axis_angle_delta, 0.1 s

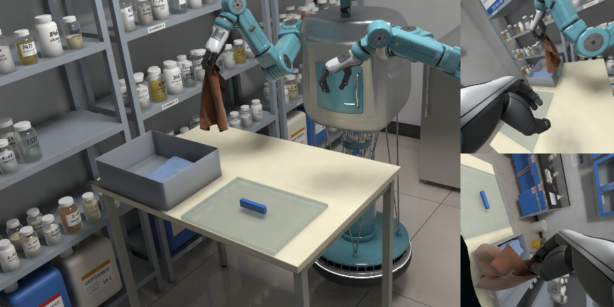R 568 -246 413, 2 -46 -89, 96 25 -10, 0, tips 15 44 122, 20 55 125, 4 53 123. L 432 156 350, -19 -28 -94, -71 70 -6, 31, tips 15 -23 125, 21 -70 126, 4 -70 126. Base. Camera 1858 994 953, -66 -61 -44, -63 76 -12

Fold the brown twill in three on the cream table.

right position: 0.1 -0.1 -0.1; rotation: 0.26 -0.90 0.34 1.5; thumb: 0.4 2.2 -1.1; index: -0.1 -1.9 -0.9; middle: 0.1 -0.7 -0.3
left position: 0.0 -0.1 0.1; rotation: -0.46 0.56 0.69 0.7; gripper: 3.2; thumb: 0.0 0.0 0.0; index: 0.0 0.0 0.0; middle: 0.0 0.0 0.0
base: 0.0 0.0 0.0
